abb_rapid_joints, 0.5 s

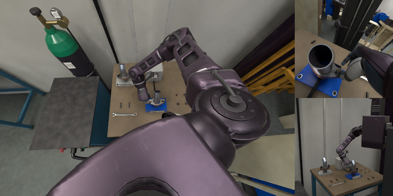R joints 73 34 -124 84 116 -71 -104, 320 -187 104, -18 -30 -94, -86 52 0, 11, tips 13 22 105, 13 56 105, 5 37 63, -8 34 55, -18 33 50. Torso joints 897. Base. Head -32 66. Camera 102 -34 734, 34 -22 -91, -53 -85 0
MoveAbsJ [73.1,34.3,-124.1,83.9,116.0,-71.0,-104.4], vmax, fine, tool0;
g_MoveTo 11.1;
Set_thumb [12.5,22.4,104.7];
Set_index [13.0,55.5,105.3];
Set_middle [5.4,36.6,62.8];
Set_ring [-8.2,33.6,55.3];
Set_little [-18.1,32.8,50.0];
Set_torso [896.5];
Set_base [0.0,0.0,0.0];
Set_head [-32.1,65.9];

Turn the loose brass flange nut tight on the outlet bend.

MoveAbsJ [71.1,33.8,-123.9,81.4,115.6,-70.5,-105.9], vmax, fine, tool0;
g_MoveTo 11.6;
Set_thumb [11.9,21.9,104.7];
Set_index [12.9,55.8,105.3];
Set_middle [5.3,36.5,62.8];
Set_little [-17.9,32.8,50.1];
Set_head [-32.0,65.9];
